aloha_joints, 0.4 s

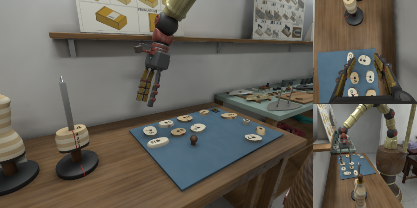R joints -7 21 29 83 24 45 87, 649 158 161, 3 29 -96, 99 -11 0, 61. Torso joints 180. Camera 148 473 355, 76 -55 -34, -58 -81 1
[-0.124, 0.368, 0.507, 1.446, 0.416, 0.789, 1.515, 0.47, 0.180]

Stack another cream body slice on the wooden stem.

[0.018, 0.435, 0.555, 1.430, 0.444, 0.709, 1.395, 0.47, 0.180]
